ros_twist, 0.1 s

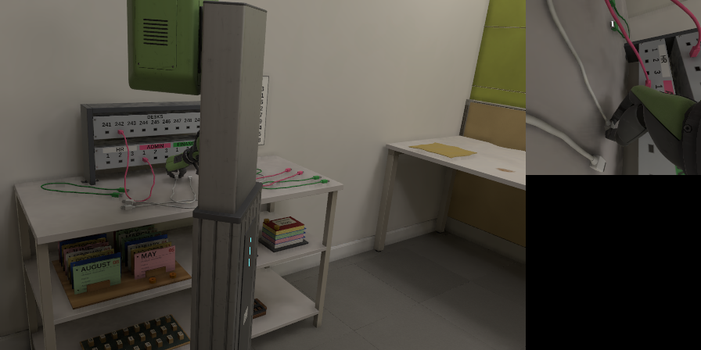R 286 -659 768, 19 -67 -72, 96 27 0, 2, tips 15 34 124, 16 58 126, 6 44 69, -10 40 61. Base. Camera -368 1031 1352, 16 -94 -30, -98 -19 7

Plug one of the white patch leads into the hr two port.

twist: {linear: {x: -0.020, y: 0.013, z: 0.118}, angular: {x: 0.13, y: 0.04, z: 0.24}}
gripper: {position: 0.000}
thumb: {thumb_x: 0.000, thumb_y: 0.000, thumb_z: 0.000}
index: {index_x: 0.000, index_y: 0.000, index_z: 0.000}
middle: {middle_x: 0.000, middle_y: 0.001, middle_z: -0.009}
ring: {ring_x: 0.000, ring_y: 0.005, ring_z: -0.016}
cmd_vel: {linear: {x: 0.000, y: 0.000}, angular: {z: 0.00}}
